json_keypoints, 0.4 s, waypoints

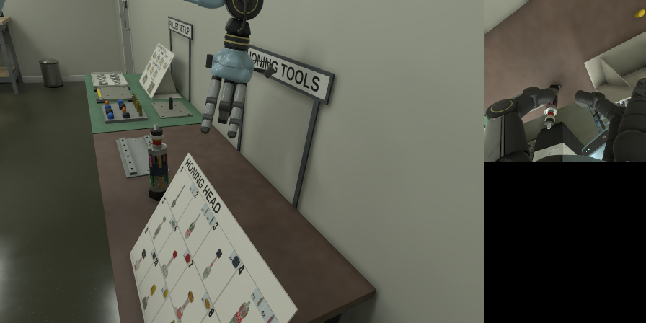R 657 -412 303, -8 6 -99, -92 -39 5, 34, tips 0 -30 158, 30 125 157, 0 27 160, -30 122 159. Camera 15 -759 580, 80 36 -48, 45 -89 9
{"arm": {"points": [666.6, -418.8, 422.5, 681.6, -401.5, 301.7, 631.9, -422.3, 304.6], "thumb": [0.0, -29.9, 158.2], "index": [30.3, 124.6, 157.1], "middle": [0.0, 27.4, 160.3], "ring": [-30.3, 122.1, 159.4]}}

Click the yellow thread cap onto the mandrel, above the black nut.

{"arm": {"points": [604.4, -556.0, 353.8, 613.6, -532.7, 233.3, 570.4, -565.9, 236.0], "thumb": [0.0, -30.3, 158.2], "index": [30.3, 124.6, 157.3], "middle": [0.0, 27.8, 160.4], "ring": [-30.3, 125.3, 156.2]}}
